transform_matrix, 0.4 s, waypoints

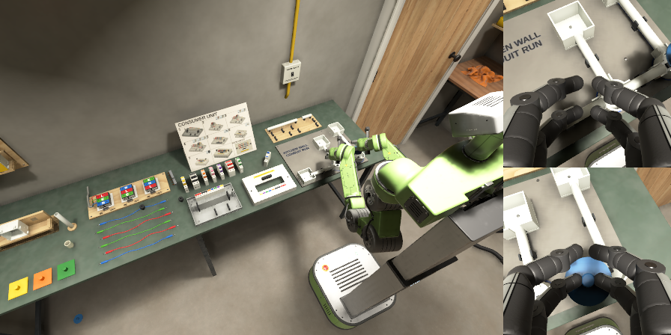R 525 -143 990, 58 -20 -79, -33 -95 0, 5, tips 18 -11 145, 18 10 144, -18 15 146, -18 -13 146. L 522 20 990, 54 -30 -79, -49 -87 0, 8, tips 18 12 147, 18 -12 147, -18 -12 147, -18 12 147. Base. Camera -188 794 2161, 55 -23 -80, -39 -92 -1
right matrix: 0.745 -0.327 0.582 0.525 -0.260 -0.945 -0.197 -0.143 0.614 -0.004 -0.789 0.990; gripper: 0.005; thumb: 0.018 -0.011 0.145; index: 0.018 0.010 0.144; middle: -0.018 0.015 0.146; ring: -0.018 -0.013 0.146
left matrix: 0.690 -0.485 0.537 0.522 -0.383 -0.874 -0.298 0.020 0.614 0.000 -0.789 0.990; gripper: 0.008; thumb: 0.018 0.012 0.147; index: 0.018 -0.012 0.147; middle: -0.018 -0.012 0.147; ring: -0.018 0.012 0.147
base: 0.000 0.000 0.000

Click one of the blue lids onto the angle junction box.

right matrix: 0.744 -0.327 0.582 0.524 -0.260 -0.945 -0.198 -0.142 0.615 -0.004 -0.788 0.990; gripper: 0.000; thumb: 0.018 -0.005 0.142; index: 0.018 0.001 0.141; middle: -0.018 0.002 0.141; ring: -0.018 0.001 0.140
left matrix: 0.690 -0.485 0.538 0.521 -0.383 -0.874 -0.298 0.021 0.615 0.000 -0.789 0.990; middle: -0.018 -0.011 0.146
base: 0.000 -0.019 0.000
